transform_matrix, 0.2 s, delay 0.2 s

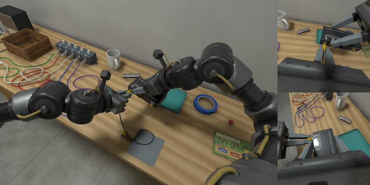R 510 -346 179, 58 40 -71, 57 -82 0, 69. L 501 -282 158, 49 -71 -50, -82 -57 0, 10. Camera 122 -193 605, 63 -23 -75, -29 -96 5
right matrix: 0.581 0.574 0.576 0.510 0.408 -0.819 0.405 -0.346 0.704 0.000 -0.710 0.179; gripper: 0.069
left matrix: 0.286 -0.822 0.493 0.501 -0.411 -0.570 -0.712 -0.282 0.866 0.001 -0.500 0.158; gripper: 0.010

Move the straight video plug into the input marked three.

right matrix: 0.583 0.556 0.592 0.510 0.406 -0.831 0.381 -0.347 0.704 0.018 -0.710 0.180; gripper: 0.050
left matrix: 0.286 -0.821 0.494 0.495 -0.417 -0.571 -0.707 -0.273 0.863 -0.004 -0.505 0.158; gripper: 0.000
